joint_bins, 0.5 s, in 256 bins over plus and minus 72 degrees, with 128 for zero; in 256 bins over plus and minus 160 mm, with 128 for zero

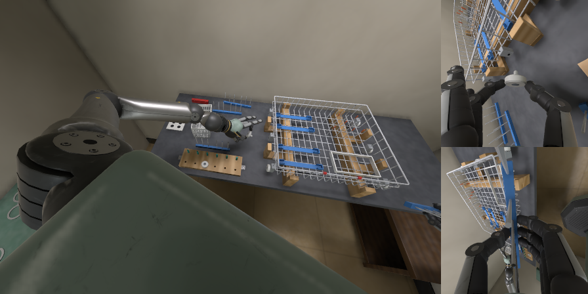R joints 97 98 -97 109 -55 20 -94, 489 -446 289, 46 46 -76, -78 -20 -60, 9, tips 0 -15 145, 23 12 146, 0 12 147, -23 12 147. L joints 46 63 -76 112 -18 -20 85, 573 167 131, 60 -48 -64, -64 20 -74, 32, tips 0 27 145, 23 -89 140, 0 -23 146, -23 -81 144. Torso joints 850. Base. Camera 112 36 732, 45 29 -85, 54 -84 0

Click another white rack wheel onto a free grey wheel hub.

128 128 128 128 128 128 128 0 128 128 128 128 128 128 128 128 128 128 128 128 122 97 133 85 133 146 168 35 128 128 128 128 127 126 128 128 128 128 128 128 128 128 128 128
